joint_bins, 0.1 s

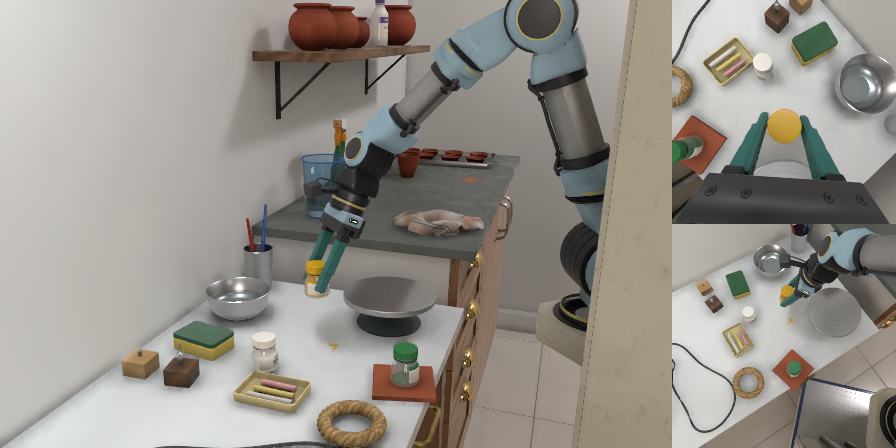R joints 24 15 -22 123 46 33 98, 556 -412 124, 43 0 -90, 0 -100 0, 45. Torso joints 537. Camera 972 568 549, -40 -87 -29, -91 42 1

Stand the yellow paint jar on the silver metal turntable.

133 121 125 137 130 125 125 123 128
